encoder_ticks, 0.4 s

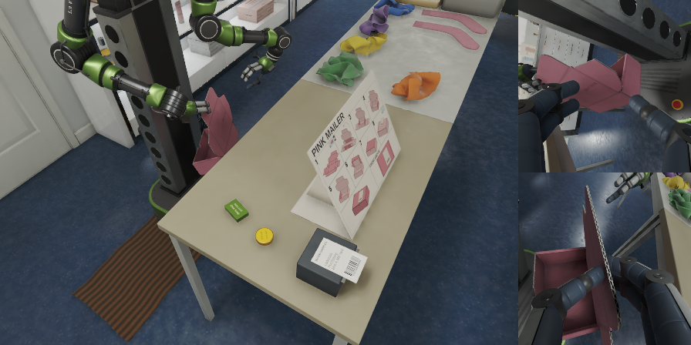R joints -15 -39 111 37 -96 -39, 140 -21 797, 6 85 -52, 82 25 51, 0, tips 0 -7 144, 12 7 146, -12 5 146. L joints 56 -16 90 -6 -101 -160, 131 280 747, -36 -83 -43, -9 49 -87, 56, tips 0 37 146, 12 -36 146, -12 -36 147. Torso joints 664. Base. Camera 935 -807 1597, -40 56 -73, 84 54 -5
1879,1603,3314,2466,961,1609,0,0,-7,144,12,7,146,-12,5,146,2691,1864,3074,1979,902,230,56,0,37,146,12,-36,146,-12,-36,147,664,0,0,2048

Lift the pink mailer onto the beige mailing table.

1880,1601,3318,2466,960,1609,0,0,19,128,12,-18,131,-12,-21,130,2692,1863,3077,1978,899,229,56,0,37,146,12,-36,146,-12,-37,146,706,0,0,2048
